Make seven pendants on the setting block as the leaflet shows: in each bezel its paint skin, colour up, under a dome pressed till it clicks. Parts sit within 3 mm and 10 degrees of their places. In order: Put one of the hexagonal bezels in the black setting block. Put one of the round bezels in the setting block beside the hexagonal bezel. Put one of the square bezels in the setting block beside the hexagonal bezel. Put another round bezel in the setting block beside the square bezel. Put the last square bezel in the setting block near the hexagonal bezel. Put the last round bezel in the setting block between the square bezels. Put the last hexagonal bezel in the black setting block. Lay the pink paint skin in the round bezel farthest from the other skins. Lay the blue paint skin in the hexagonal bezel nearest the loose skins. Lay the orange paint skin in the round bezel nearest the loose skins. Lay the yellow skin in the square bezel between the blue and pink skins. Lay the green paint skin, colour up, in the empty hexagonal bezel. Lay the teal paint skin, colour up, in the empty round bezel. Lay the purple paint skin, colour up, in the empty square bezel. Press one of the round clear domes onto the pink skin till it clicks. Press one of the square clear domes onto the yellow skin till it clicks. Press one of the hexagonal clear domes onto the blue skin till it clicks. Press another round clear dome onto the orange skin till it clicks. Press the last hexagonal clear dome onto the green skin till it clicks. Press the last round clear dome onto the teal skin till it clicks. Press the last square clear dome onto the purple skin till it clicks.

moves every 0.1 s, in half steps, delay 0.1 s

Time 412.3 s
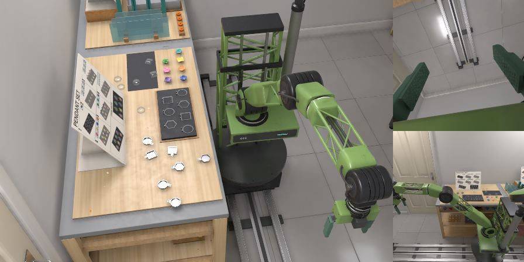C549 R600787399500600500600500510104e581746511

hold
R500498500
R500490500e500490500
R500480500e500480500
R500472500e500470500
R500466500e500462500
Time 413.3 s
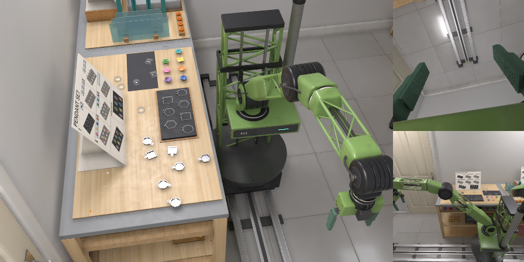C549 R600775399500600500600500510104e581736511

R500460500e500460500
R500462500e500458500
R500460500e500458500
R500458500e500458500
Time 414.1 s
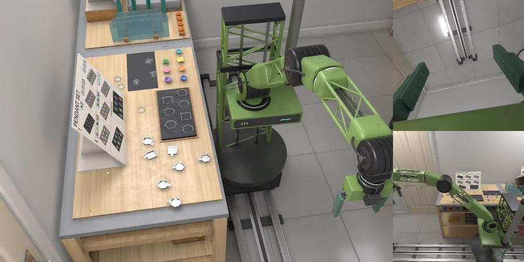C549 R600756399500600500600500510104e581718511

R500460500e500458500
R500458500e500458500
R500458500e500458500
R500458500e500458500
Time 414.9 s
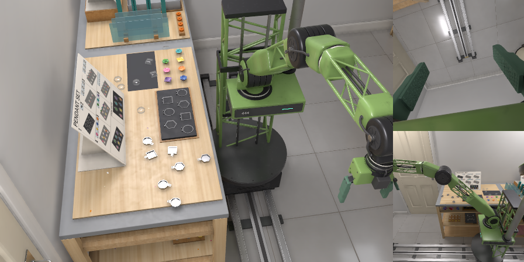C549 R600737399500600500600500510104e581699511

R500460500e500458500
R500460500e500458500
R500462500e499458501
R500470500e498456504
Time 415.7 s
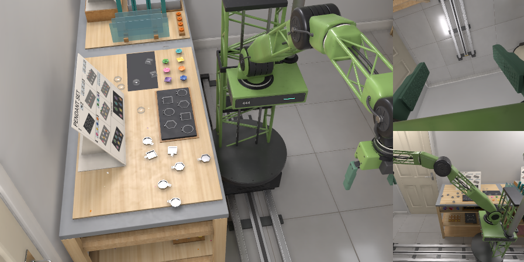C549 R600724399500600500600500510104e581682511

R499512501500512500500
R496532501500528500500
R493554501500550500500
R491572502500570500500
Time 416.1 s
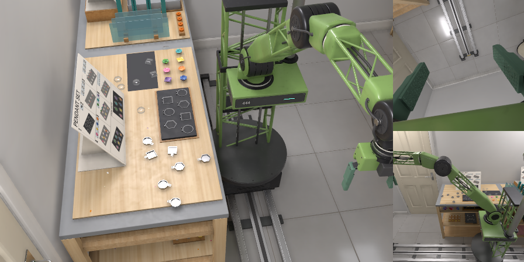C549 R599727400500600500600500499104e580682512

R491580502500578500500
R491580502500578500500
R491580502500578500500
R491580502500580500500
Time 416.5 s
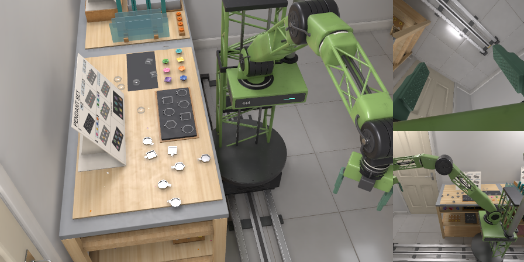C549 R597744400500600500584500446104e579680514

R491578502500580500500
R491578502500578500500
R491580502500578500500
R490580501500578500500
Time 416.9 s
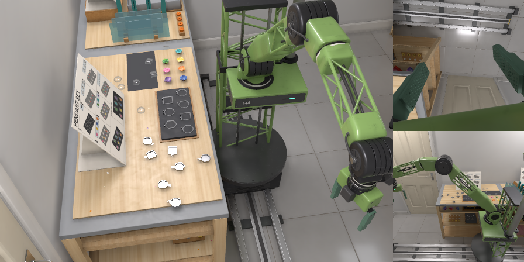C549 R595762401500600500537500407104e578680513

R490580501499578501500
R491576502499578501500
R493566504500570500500
R493546501500550500500
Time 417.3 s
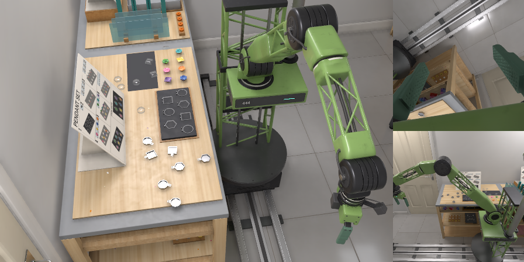C549 R594780401500600500477500403104e578683510

R496526501500528500500
R500510500
R500502500500502500500
hold
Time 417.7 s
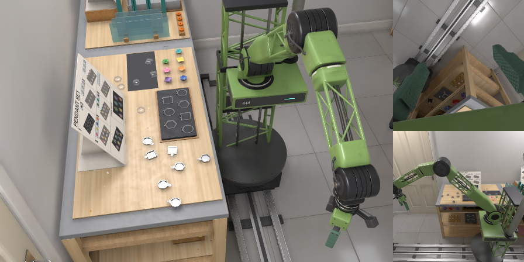C549 R593787402500600500454500411104e577684509

hold
R497500503507508510500
R493500504514518522500
R493502504516520526500
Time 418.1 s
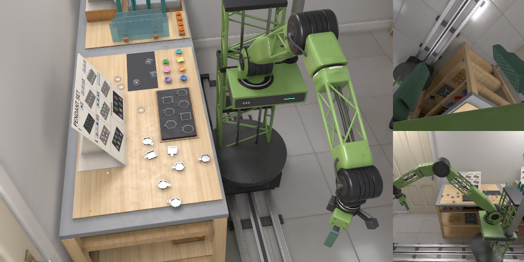C549 R592787402495600504449501414104e578685508

R493498507516520526500
R494496508516522526500
R494500505516520523500
R496500504511512515500
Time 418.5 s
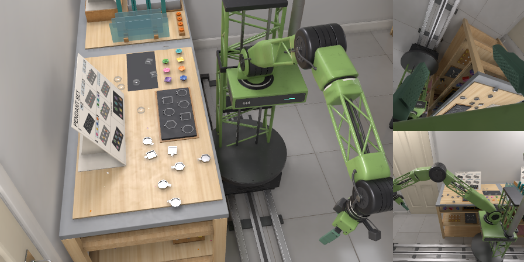C549 R591787403478596519436500423104e584693501

R499498501
hold
hold
hold
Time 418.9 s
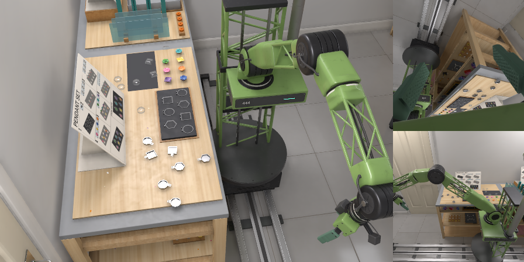C549 R590787404475594523433500426104e585696499

hold
B498500498
B491500493
B480499485
B469499477
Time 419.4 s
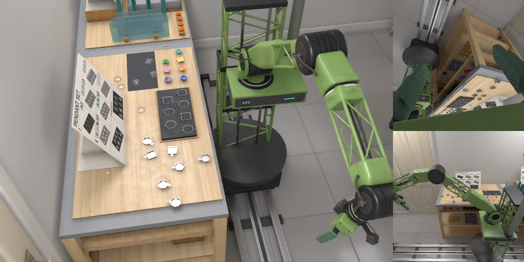C549 R588787405475594523433500426104e584697500

B460499469
B453497463
B447495459
B442492455
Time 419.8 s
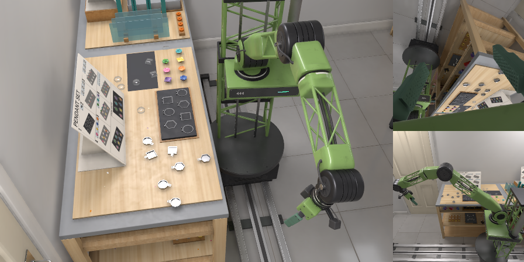C549 R564787420477594525426500433104e569697515

B438490453
B437488451
B438485451
B441484453
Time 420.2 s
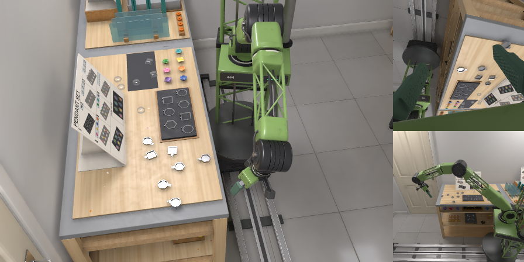C549 R526787449481594528417500444104e544697542

B446483456
B452482461
B459483466
B466486472
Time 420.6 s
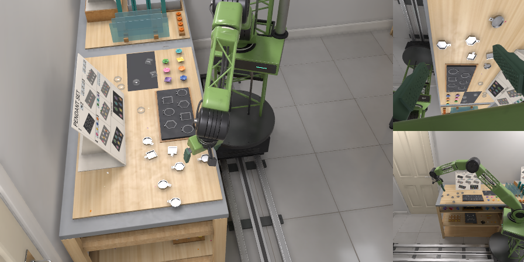C549 R489787480485594530410500456104e520696570

B475489478
B485492486
hold
hold
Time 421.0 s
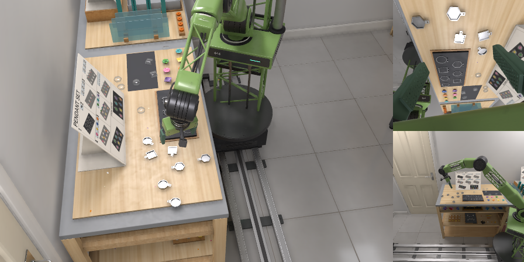C549 R471787498487594531407500462104e509696585

hold
R499500501
hold
hold
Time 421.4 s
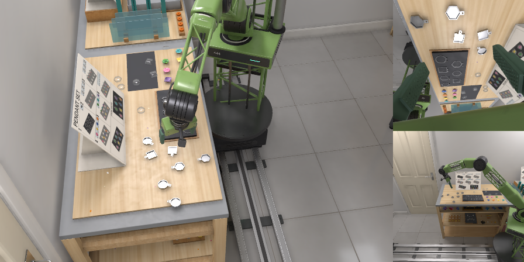C549 R472787498487594531407500462104e509696585

R501520499489486491460
R502542496481470482460
R500558500480454478460
R500574500483438478464
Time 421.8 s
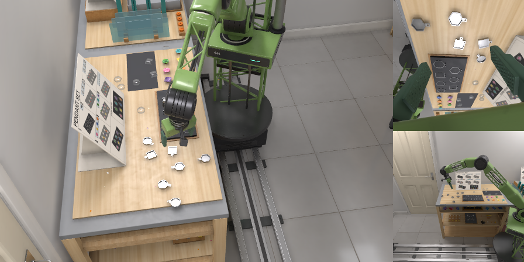C549 R472791497490597523412503452089e508694588

R499578501483434481500
R500574500484436485500
R500572500482436486500
R501574501485434489500
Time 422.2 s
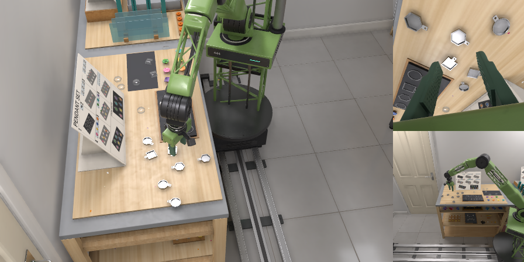C549 R472808498497600507446504416053e505692591

R498580504493428495500
R498578504499428499500
R499560501500444500500
R498536504500466500500
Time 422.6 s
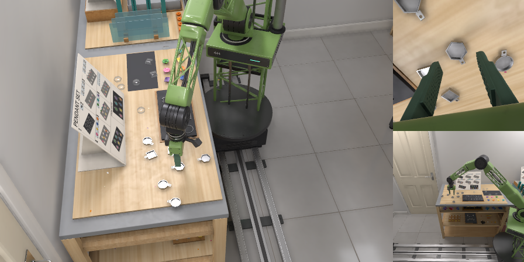C549 R472826498500600500496500400053e502696588

R501516501500484500500
hold
hold
hold
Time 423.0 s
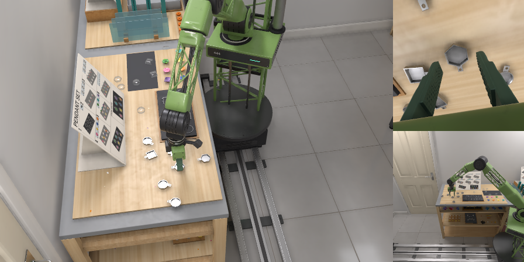C549 R472830498500600500513500401053e501698586

hold
R500518503500502500500
R500534506
R498536504500502500500
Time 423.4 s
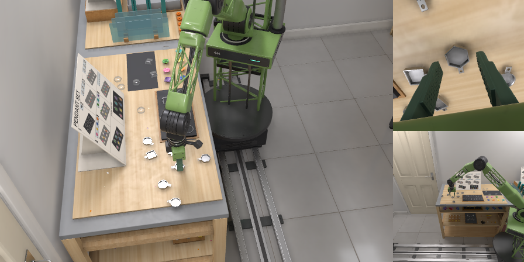C549 R472833499500600500512500401053e501699586

R500524503
R500514500500502500500
hold
hold
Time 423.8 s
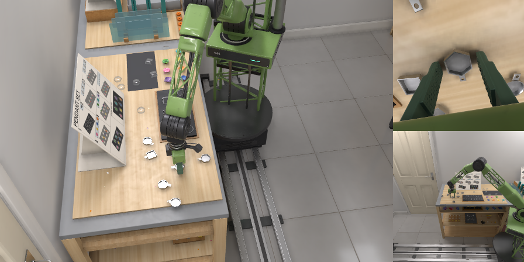C549 R472838499500600500510500401053e500701584

R501500501500500500481
hold
R500500500
hold
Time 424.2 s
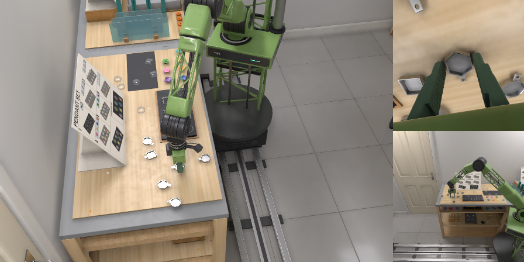C549 R472838499500600500510500401037e500701584

hold
hold
R500486500500500500497
R500470503
R501452516
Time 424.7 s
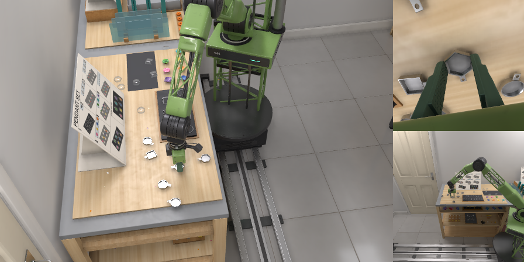C549 R472837499500600500510500401036e500701584

R500442535
R501448569
R501468599
R500486613500498500500
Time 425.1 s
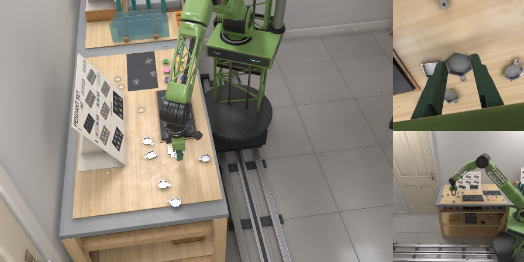C549 R472826508500600500510500401036e502690593

R501496618
R501500618
R501500618
R500500619
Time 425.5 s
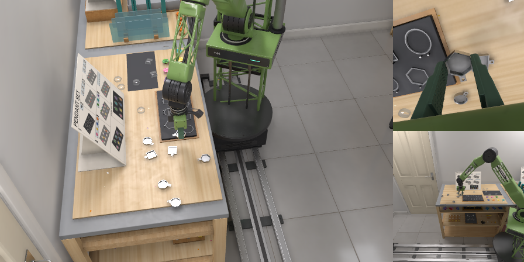C549 R473824533500600499511499401036e502677608

R501500618
R500502616
R500506616
R502512612
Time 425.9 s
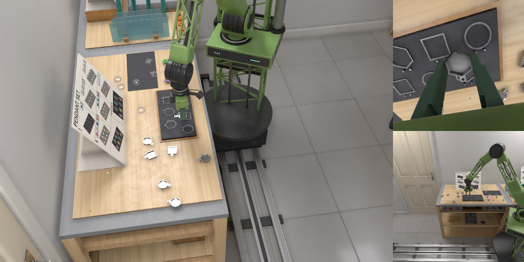C549 R474824560500600499511499401036e502667622

R502518603501498499500
R500520578
R499516550
R500508521501500501500
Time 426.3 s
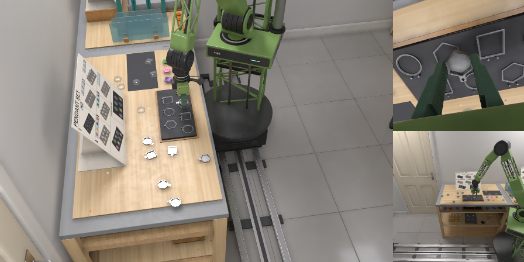C549 R475828582501600499512499401036e500663630

R500502506
hold
hold
hold
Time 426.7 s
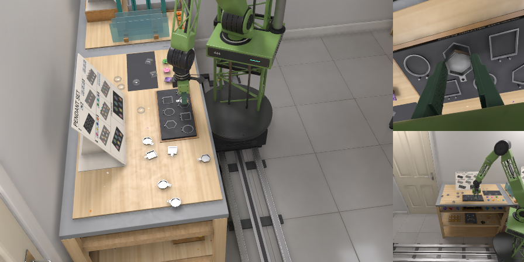C549 R475829585500600500512500401036e500662631

hold
hold
R501500499
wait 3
R499516501
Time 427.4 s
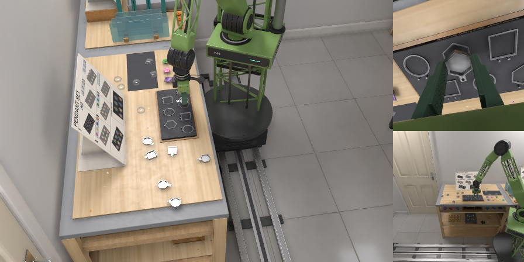C549 R476829584500600500512500401036e500662630

R497530503
R497530503
R500518503500500500505
R500508500
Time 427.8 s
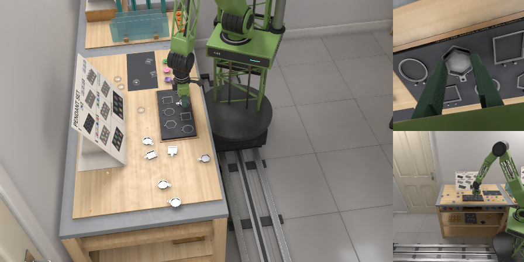C549 R475834585500600500512500401036e498665627

hold
hold
hold
hold
R500486500
